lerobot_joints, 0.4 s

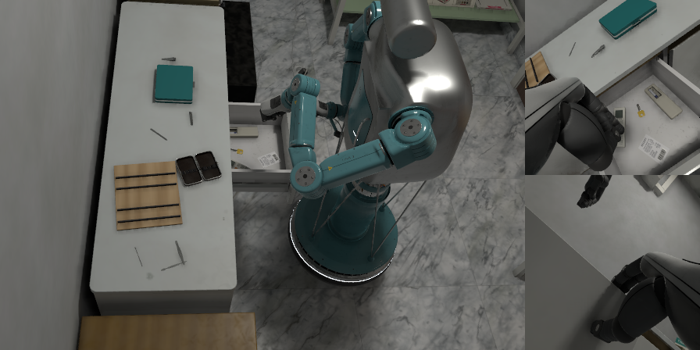R joints 7 42 -85 93 -101 -92 130, 305 -204 97, 89 3 -45, 45 1 89, 45, tips 15 16 124, 20 76 125, 4 77 125. L joints 67 13 -73 117 39 -101 93, 399 -41 258, -24 -21 -95, -97 0 24, 0, tips 21 -44 80, 17 -48 125, 6 -44 74. Torso joints 256. Base. Camera 663 1112 1598, -13 -56 -82, -99 4 13
{"right_j1.pos": 6.8, "right_j2.pos": 42.2, "right_j3.pos": -85.0, "right_j4.pos": 92.8, "right_j5.pos": -100.9, "right_j6.pos": -92.1, "right_j7.pos": 130.0, "right_grip.pos": 47, "right_thumb_x.pos": 15.0, "right_thumb_y.pos": 16.3, "right_thumb_z.pos": 124.2, "right_index_x.pos": 20.4, "right_index_y.pos": 76.3, "right_index_z.pos": 125.3, "right_middle_x.pos": 3.6, "right_middle_y.pos": 76.9, "right_middle_z.pos": 125.3, "left_j1.pos": 66.7, "left_j2.pos": 12.7, "left_j3.pos": -72.9, "left_j4.pos": 116.9, "left_j5.pos": 39.2, "left_j6.pos": -101.4, "left_j7.pos": 92.6, "left_grip.pos": 0, "left_thumb_x.pos": 21.3, "left_thumb_y.pos": -43.9, "left_thumb_z.pos": 80.3, "left_index_x.pos": 17.4, "left_index_y.pos": -47.8, "left_index_z.pos": 124.6, "left_middle_x.pos": 6.0, "left_middle_y.pos": -43.5, "left_middle_z.pos": 74.1, "t1.pos": 255.8, "forward.pos": 0.0, "left.pos": 0.0, "turn_left.pos": 0.0}

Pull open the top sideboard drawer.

{"right_j1.pos": 6.6, "right_j2.pos": 44.1, "right_j3.pos": -84.8, "right_j4.pos": 97.2, "right_j5.pos": -100.8, "right_j6.pos": -91.4, "right_j7.pos": 127.5, "right_grip.pos": 44, "right_thumb_x.pos": 15.1, "right_thumb_y.pos": 16.3, "right_thumb_z.pos": 124.2, "right_index_x.pos": 21.5, "right_index_y.pos": 72.7, "right_index_z.pos": 124.6, "right_middle_x.pos": 3.6, "right_middle_y.pos": 73.9, "right_middle_z.pos": 124.5, "left_j1.pos": 66.7, "left_j2.pos": 12.7, "left_j3.pos": -72.8, "left_j4.pos": 116.9, "left_j5.pos": 39.2, "left_j6.pos": -101.4, "left_j7.pos": 92.7, "left_grip.pos": 0, "left_thumb_x.pos": 21.2, "left_thumb_y.pos": -44.7, "left_thumb_z.pos": 80.4, "left_index_x.pos": 17.4, "left_index_y.pos": -47.7, "left_index_z.pos": 124.7, "left_middle_x.pos": 6.0, "left_middle_y.pos": -43.4, "left_middle_z.pos": 74.8, "t1.pos": 255.7, "forward.pos": 0.2, "left.pos": 0.0, "turn_left.pos": 0.0}
